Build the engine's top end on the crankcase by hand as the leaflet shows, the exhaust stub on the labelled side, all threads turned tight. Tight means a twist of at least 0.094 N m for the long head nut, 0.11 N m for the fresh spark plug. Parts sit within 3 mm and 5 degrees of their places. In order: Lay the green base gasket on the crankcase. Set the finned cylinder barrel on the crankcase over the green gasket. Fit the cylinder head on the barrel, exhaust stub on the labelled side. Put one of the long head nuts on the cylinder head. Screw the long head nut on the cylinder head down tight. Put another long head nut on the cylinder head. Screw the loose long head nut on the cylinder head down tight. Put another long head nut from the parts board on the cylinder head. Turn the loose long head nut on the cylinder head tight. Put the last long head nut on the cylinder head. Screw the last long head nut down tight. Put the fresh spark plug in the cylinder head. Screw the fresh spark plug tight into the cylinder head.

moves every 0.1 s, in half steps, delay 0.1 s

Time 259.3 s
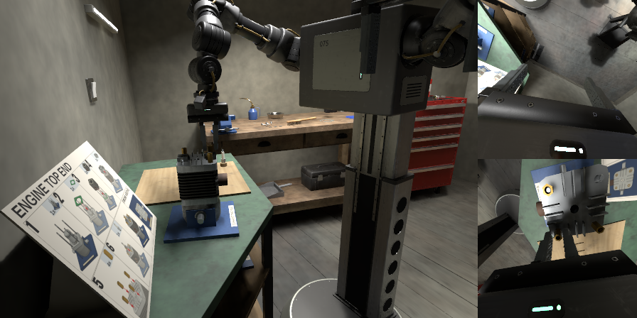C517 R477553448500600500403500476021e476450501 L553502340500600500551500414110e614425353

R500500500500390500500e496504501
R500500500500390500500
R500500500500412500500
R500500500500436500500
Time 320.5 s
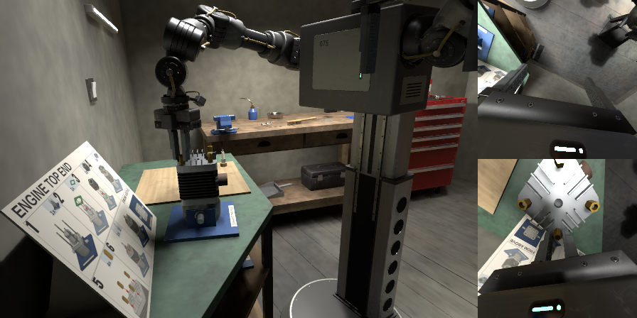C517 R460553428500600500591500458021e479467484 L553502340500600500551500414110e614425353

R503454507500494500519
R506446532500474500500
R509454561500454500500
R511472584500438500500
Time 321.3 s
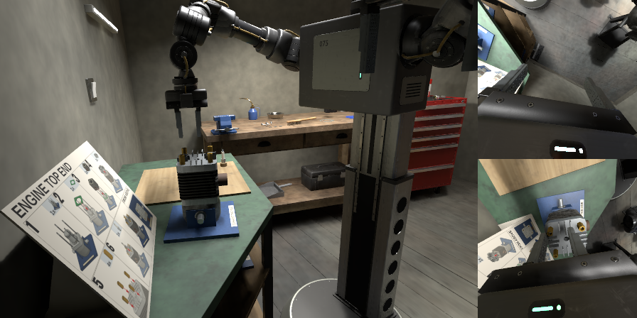C517 R464543452500600500597500523040e472453507 L553502340500600500551500414110e614425353

R514520591500426500500
R516526595502426499500
R514530596502426499500e491500576
R514532596500426500500e490516584
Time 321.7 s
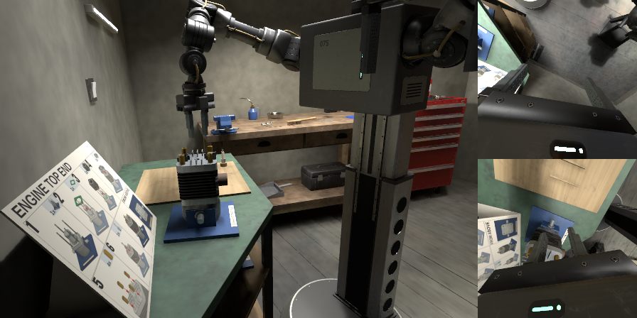C517 R467548472500600500570501571040e469452525 L553502340500600500551500414110e614425353

R514530591500428500500e489530586
R514532596502426499500
R513532594502426499500e496538589
R514532596502424499500e502540592
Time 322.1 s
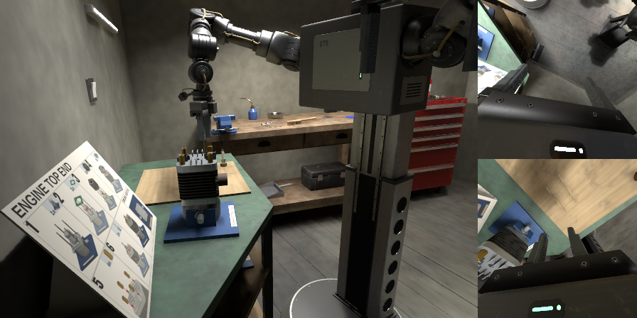C517 R469555492500600500522500598040e467456544 L553502340500600500551500414110e614425353

R515532593500426500500
R514530591500426500500
R515532593500426500500e522544594
R513532594500426500500e529552596
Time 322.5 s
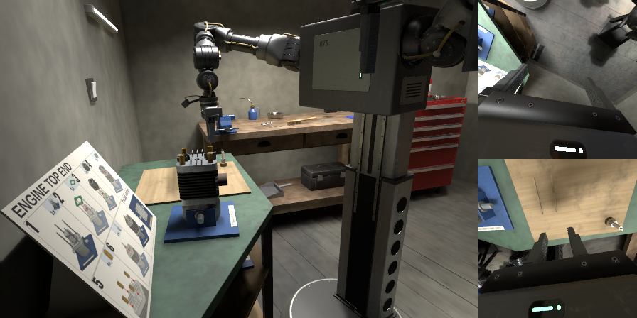C517 R472562513500600500466500594040e468464564 L553502340500600500551500414110e614425353

R513532594502426499500
R513532594502426499500
R513532594500426500500
R515530593500426500500
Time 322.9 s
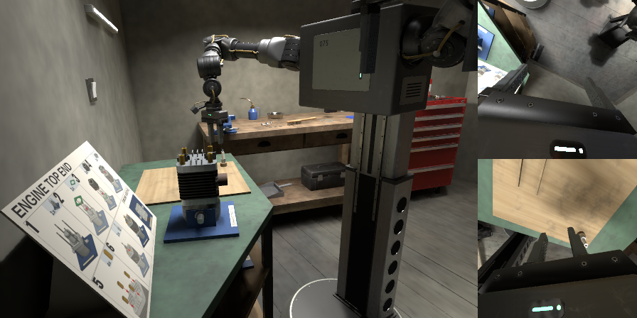C517 R475569533500600500422500563040e476474585 L553502340500600500551500414110e614425353

R518532594500424500500
R515532593500424500500
R513532587500430500500
R509532565501448502500
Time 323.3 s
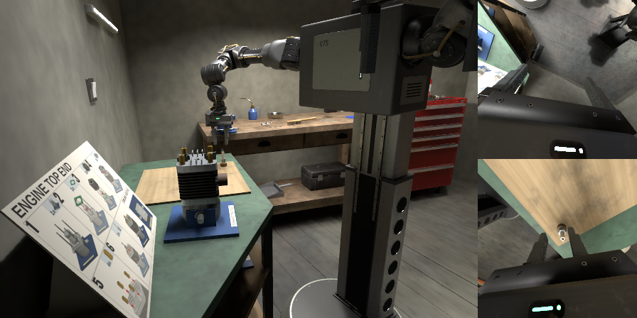C517 R478576553501600500401501512040e491484605 L553502340500600500551500414110e614425353

R505530539501468502500
R502518516502484499500
hold
hold
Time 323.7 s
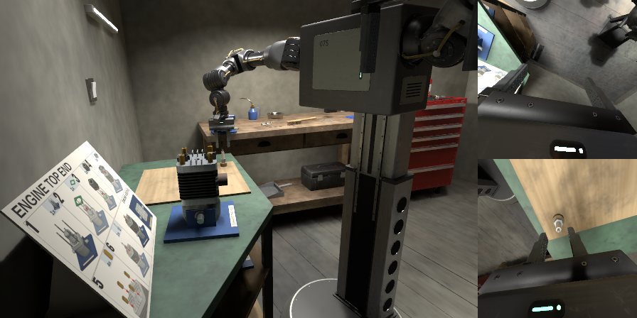C517 R479581561500600500400500491040e499489612 L553502340500600500551500414110e614425353

R500500500
hold
R499506503498494501500
R499512503498490501500
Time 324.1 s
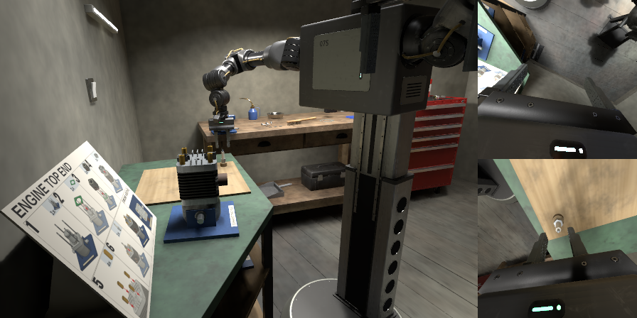C517 R479581561500600500400500490040e499488612 L553502340500600500551500414110e614425353

R499520503500490500500
R498524501501492502500
R497530499
R500532500500498500500e493510494
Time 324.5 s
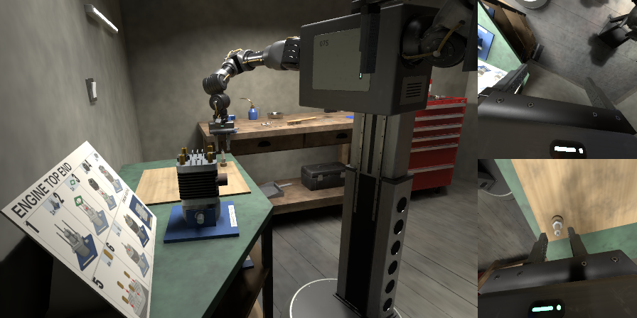C517 R478586561499600500401499483040e498489612 L553502340500600500551500414110e614425353

R501532502e493514494 Le499504503
R500532500
R500532500
R500528500
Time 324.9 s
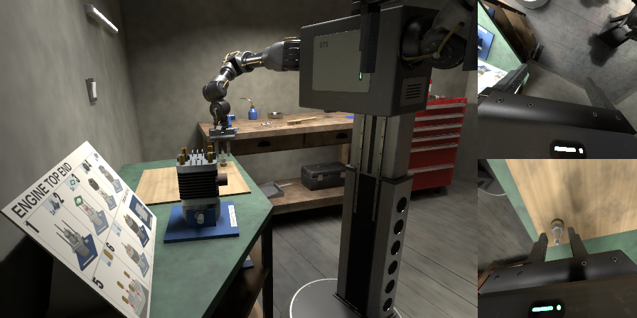C517 R478594561500600500401500483040e496491610 L553502340500600500551500414110e614426353

R500516500
hold
hold
R502500499
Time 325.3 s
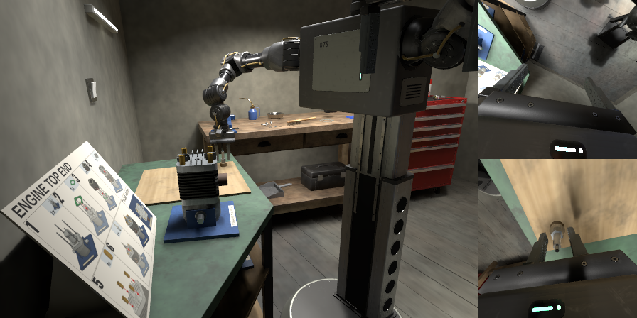C517 R478597561500600500401500483040e494492608 L553502340500600500551500414110e614426353

R502500499500500500460
R500500500
hold
hold
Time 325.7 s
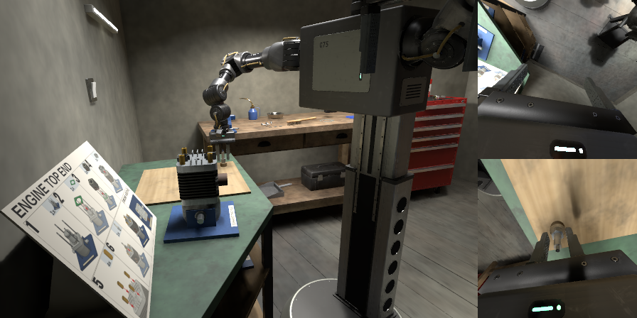C517 R478597561500600500401500483026e494492608 L553502340500600500551500414110e614426353

hold
hold
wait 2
R500476500
R500450494
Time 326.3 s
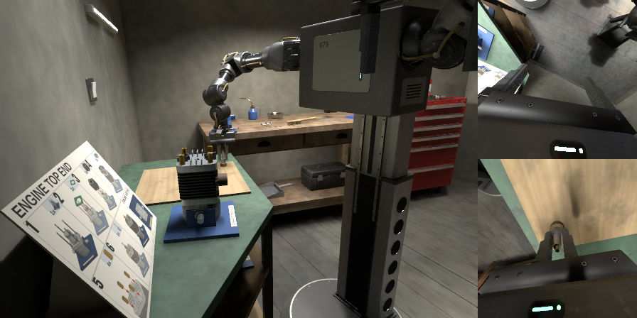C517 R478596561500600500401500483019e494492608 L553502340500600500551500414110e614426353

R499434470500494500500
R498428445500486500500
R493436421500480500500
R489450406502478499500
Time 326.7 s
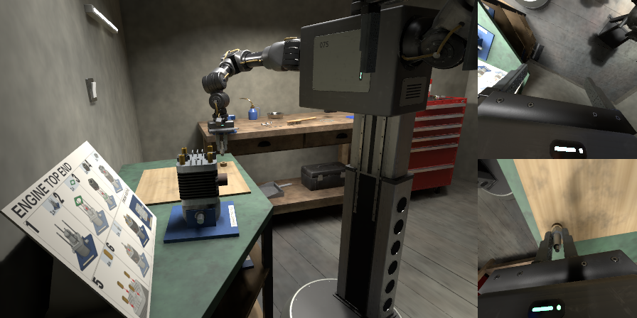C517 R478582553499600499403499476019e494489608 L553502340500600500551500414110e614426353

R490456399501478497500
R491458400499476498500
R494458402500476500500
R494454402500476500500e442454402
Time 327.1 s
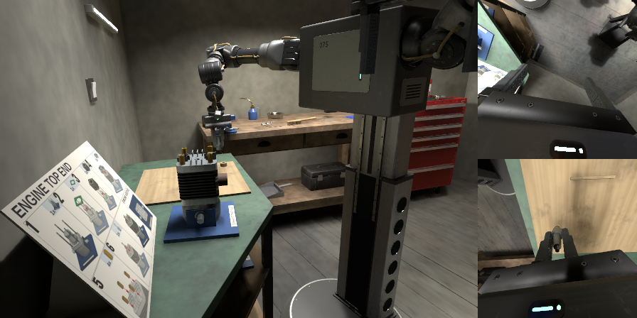C517 R476572532500600500408500460019e478483591 L552502340500600500551500414110e614426353

R493454400500476500500e451444397
R491456400498476501500e465440400
R491458400500478500500
R492456402500478500500
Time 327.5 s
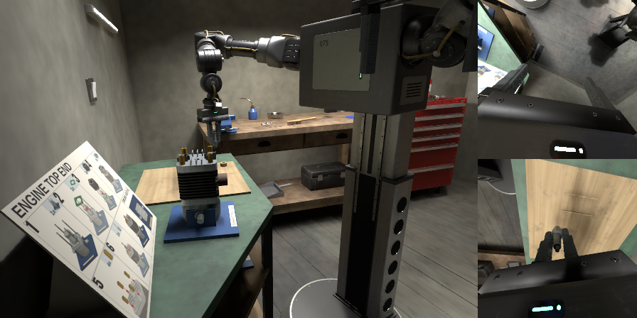C517 R474563510499600500417500444019e468472568 L553503340500600500551500414110e614425353

R492456402498476501500
R492456402498476501500e493460410
R492456402499476498500e503444404
R491456400500476500500e510444404
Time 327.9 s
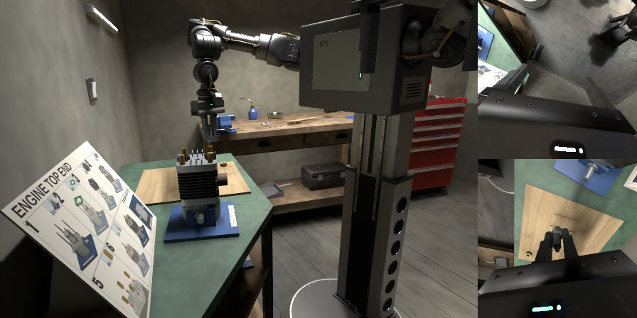C517 R473553489500600500428500430019e465463547 L553502340500600500551500414110e614425353

R491456400500476500500e514458409
R492456402500478500500
R492456402498478501500
R492458402498476501500
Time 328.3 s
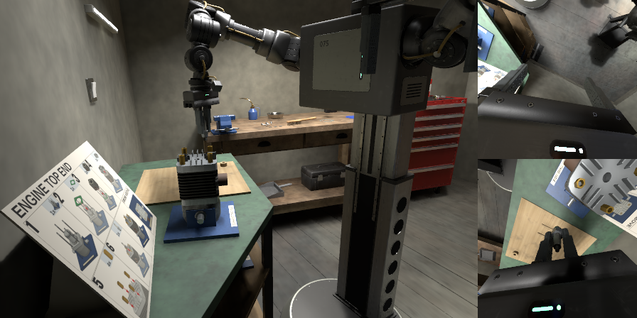C517 R471544467500600500442500419019e468454527 L553502340500600500551500414110e614425353

R491468400500476500500
R492484398500476500500
R495516410498478501500
R493544428498482501500
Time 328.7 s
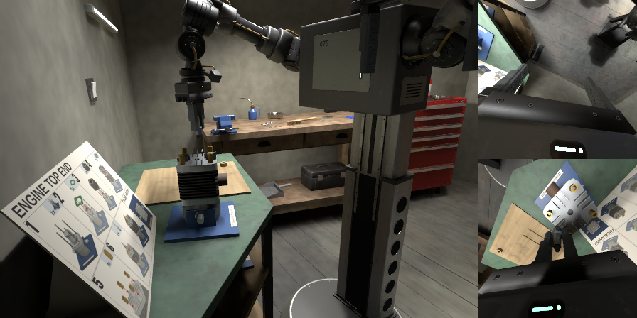C517 R470538445501600500457500410019e474450506 L553502340500600500551500414110e614425353

R493554460
R496548491
R500530504
R500510504
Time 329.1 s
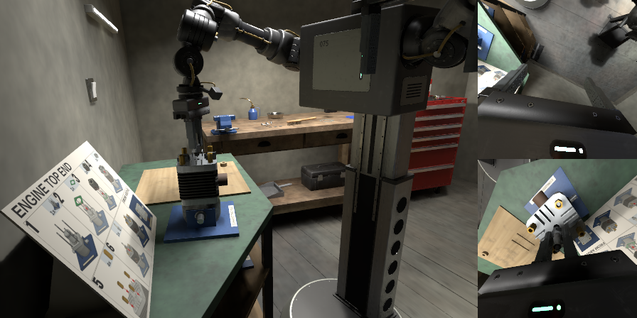C517 R469549437501600500463500407019e476457496 L553502340500600500551500414110e614425353

hold
hold
hold
hold
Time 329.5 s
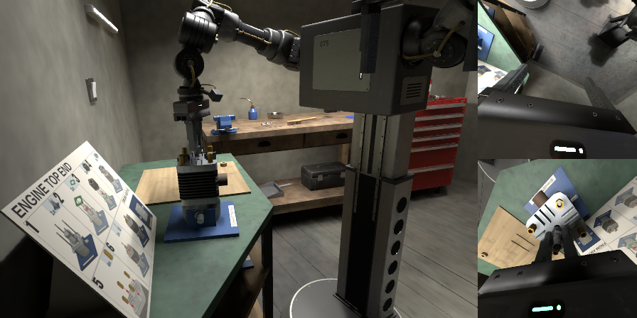C517 R469549438500600500463500407019e475458496 L553502340500600500551500414110e614425353

R499502503
R501506502
R501508502501498502500
R500510500
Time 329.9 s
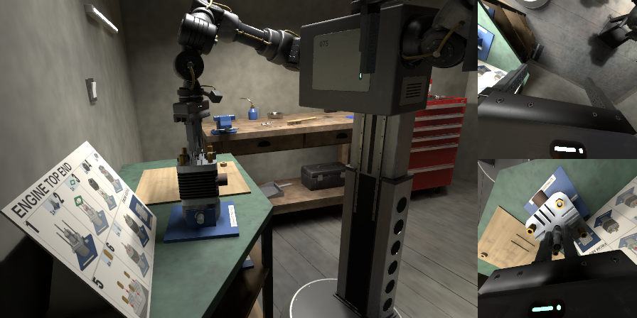C517 R469550438500600500463500407019e475459496 L553502340500600500551500414110e614425353

R502510499500500500500
R502510499
R500508500
hold
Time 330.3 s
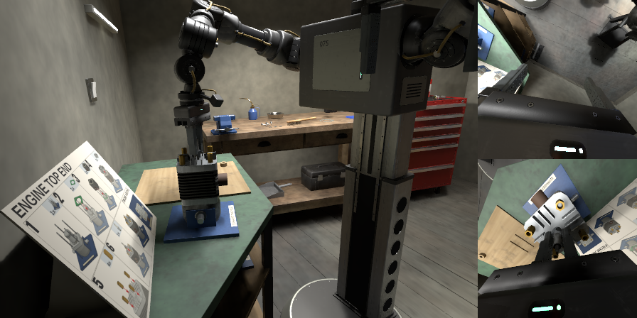C517 R469552438500600500463500407020e475460495 L553502340500600500551500414110e614425353

hold
hold
hold
R500502500500546500500
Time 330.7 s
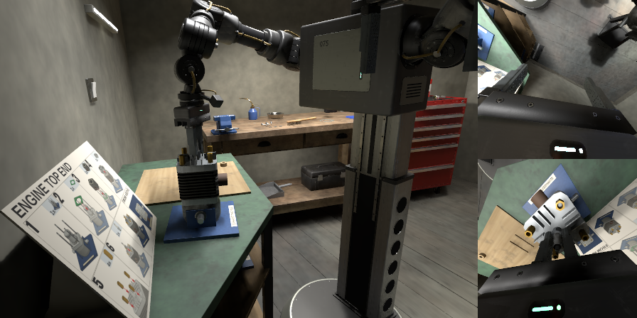C517 R469553438500600500463500407019e475460495 L553502340500600500551500414110e614425353

R500502500500592500500
R500502500500610500500e494514502
R500502500500614500500e498504501
R500502500500612500500
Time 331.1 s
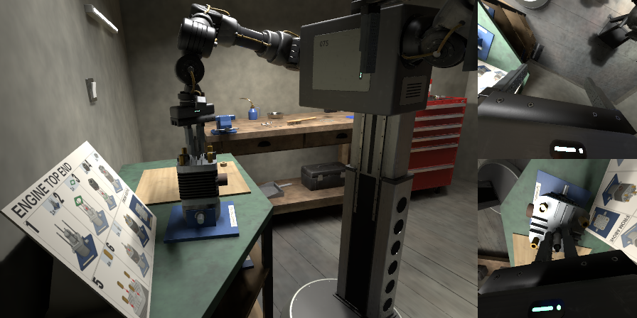C517 R469553438500600500414500449019e474463496 L553502340500600500551500414110e614425353

R500502500500610500500e500502500
R500502500500612500500
R500502500500612500500e501500497
R500502500500612500500e503494497
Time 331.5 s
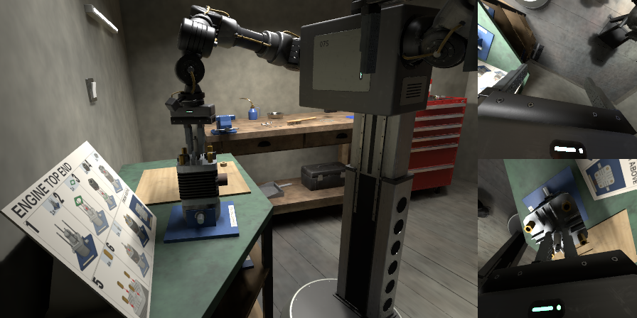C517 R469553438500600500404500529019e473464496 L553502340500600500551500414110e614425353

R500502500500612500500e501498497
R500502500500612500500e501498497
R500502500500612500500
R500502500500612500500e501500497
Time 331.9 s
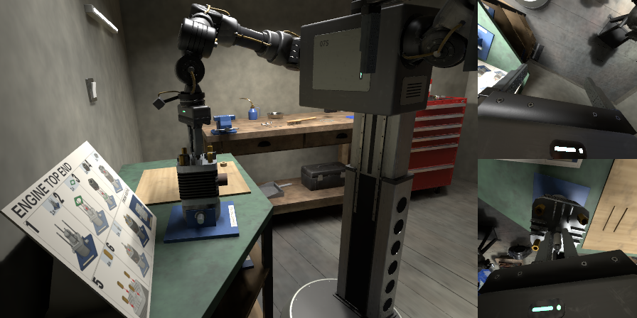C517 R469553438500600500457500590019e474463496 L553502340500600500551500414110e614425353

R498502501500610500500
R498502501500610500500e501498497
R498502501500614500500
R498502501500610500500e501500497
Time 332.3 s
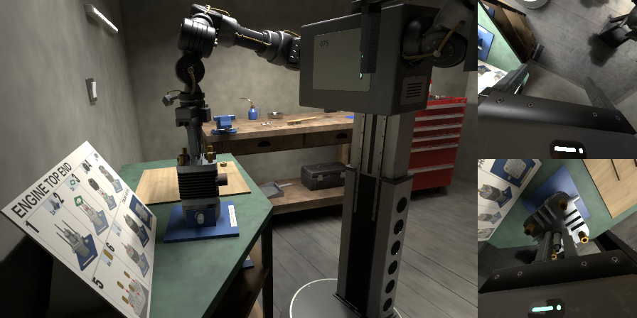C517 R469553438500600500538500592019e474463496 L553502340500600500551500414110e614425353

R498502501500612500500e502496499
R500502500500612500500e500500500
R500502500500612500500e498504501
R501502502500612500500e500500500
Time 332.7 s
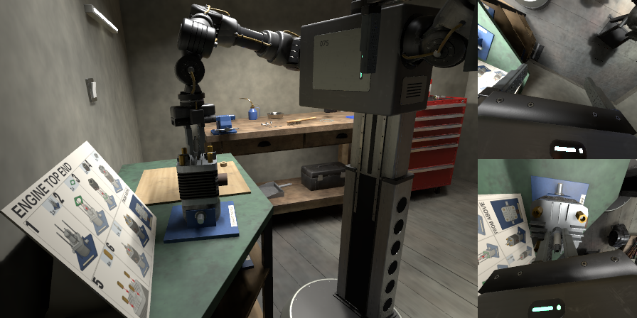C517 R469553438500600500594500533019e474463496 L553502340500600500551500414110e614425353

R501500502500612500500e500500500
R501500502500612500500e500500500
R501500502500608500500
R501500502500590500500
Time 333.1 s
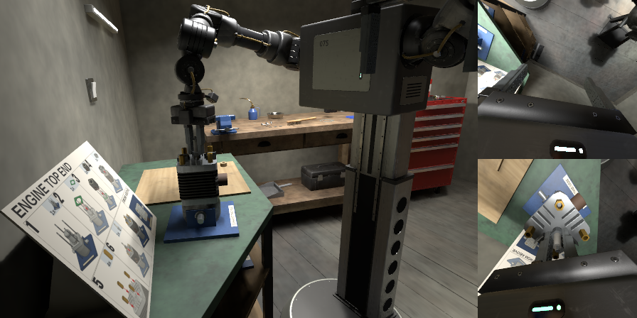C517 R469553438500600500588500453019e474463496 L553502340500600500551500414110e614425353

R501500502500566500511
R501500502500536500500
hold
R500500500
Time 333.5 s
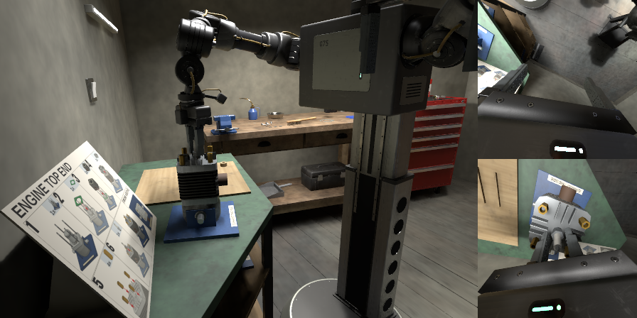C517 R469553438500600500562500421030e473467496 L553502340500600500551500414110e614425353

R500500500500492500500
R500500500500454500500e506484498
R500498500500412500500
R500498500500392500500
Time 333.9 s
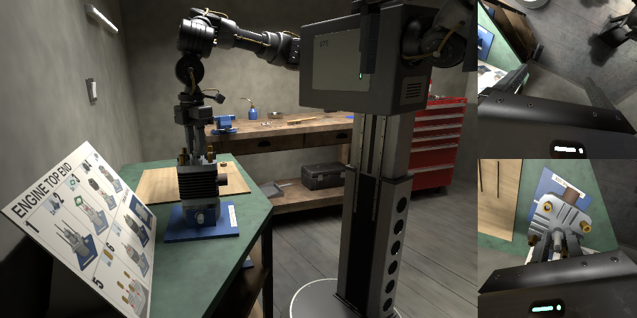C517 R469553438500600500578500438030e473465496 L553502340500600500551500414110e614425353

R502498499500388500500e510474494
R502500499500388500500
R500500500500388500500
R498500501500390500500e512474493
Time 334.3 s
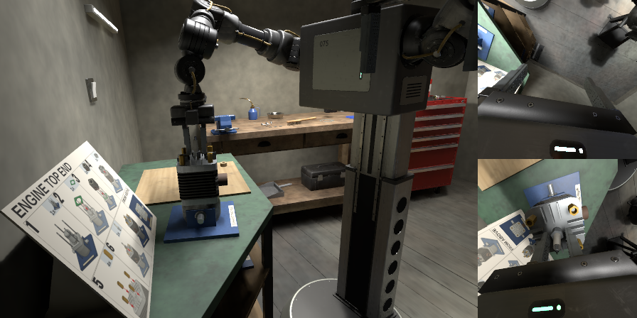C517 R469553438500600500599500517030e475460495 L553502340500600500551500414110e614425353

R500498500500390500500
R501498502500388500500
R501500502500390500500e506490498
R500500500500390500500e502498499
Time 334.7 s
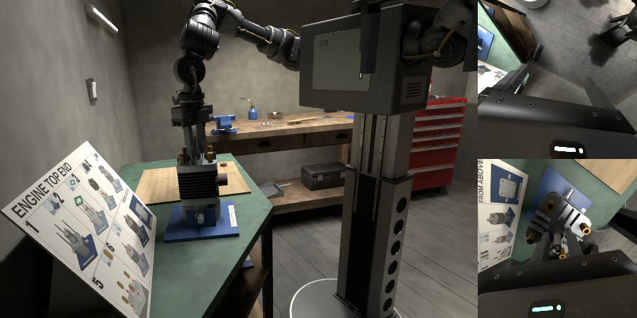C517 R469553438500600500554500584030e478455493 L553502340500600500551500414110e614425353

R500500500500388500500
R498498501500388500500e500500500
R500498500500388500500
R500500500500390500500e498502501
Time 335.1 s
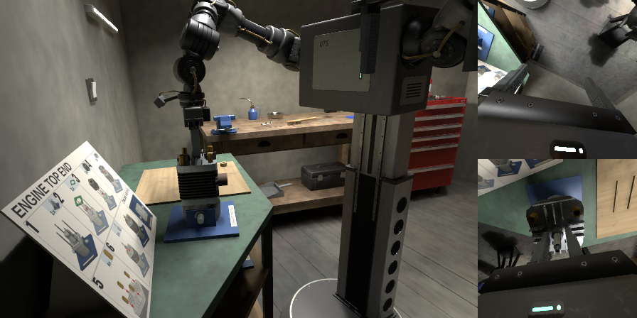C517 R469553438500600500474500596030e478454493 L553502340500600500551500414110e614425353

R500500500500388500500e496506501
R501502502500390500500
R500500500500390500500e501498502
R500498500500390500500
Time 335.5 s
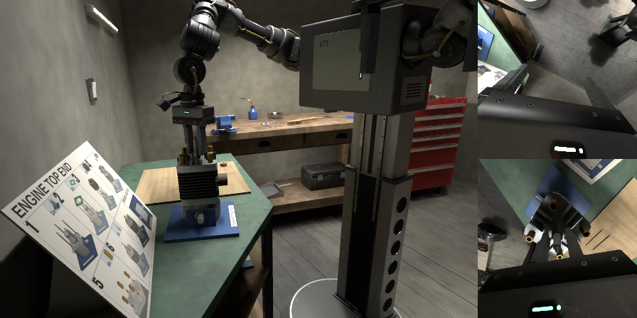C517 R469553438499600500410499544030e478454493 L553502340500600500551500414110e614425353

R500500500500390500500e499500503
R500498500500388500500e495504504
R501500502500388500500
R500500500500390500500e500500500
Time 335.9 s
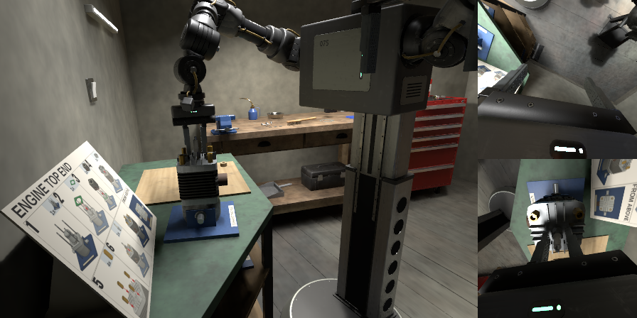C517 R469553438499600500407499463030e478454493 L553502340500600500551500414110e614425353

R500500500500394500500
R500500500500412500500e497504503
R500498500500434500500
R501500502502466499500
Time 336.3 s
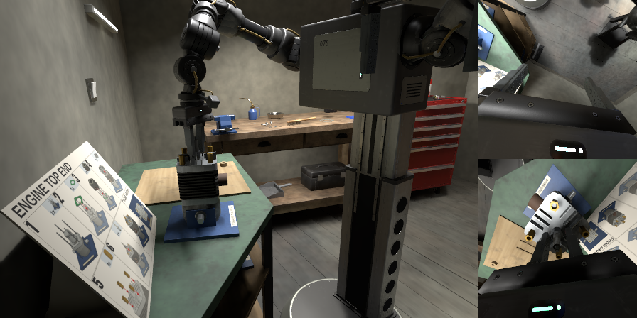C517 R469553438499600499454499411030e478454493 L553502340500600500551500414110e614425353

hold
hold
R500500500500500500469
hold
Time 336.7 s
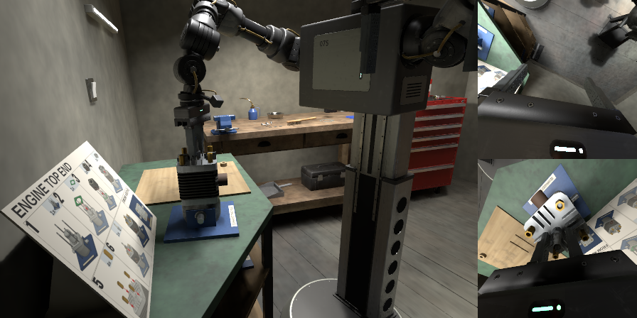C517 R469553438500600500463500407030e479453493 L553502340500600500551500414110e614425353

hold
hold
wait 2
R500500500500546500500
R500500500498594501500
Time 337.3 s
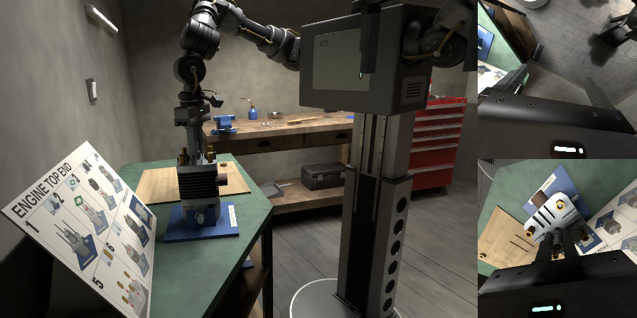C517 R469553438500600500463500407020e479453493 L553502340500600500551500414110e614425353

R500500500498610501500
R500500500500612500500
R500500500500610500500
R500500500498610501500
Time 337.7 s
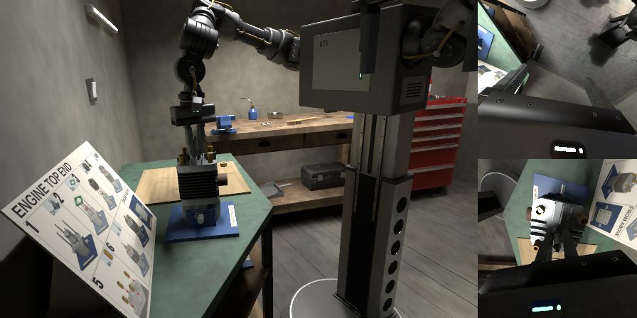C517 R469553438500600500409500458019e476459494 L553502340500600500551500414110e614425353

R500500500500610500500
R500500500500610500500e496510501
R500500500500610500500
R500500500500612500500e501496502
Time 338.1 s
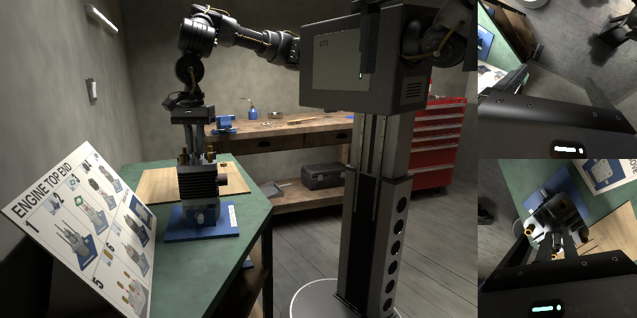C517 R469553438500600500408500539019e474463495 L553502340500600500551500414110e614425353

R500500500500612500500
R500500500501612502500e502498499
R500500500500612500500e502496499
R500500500500610500500e502494499
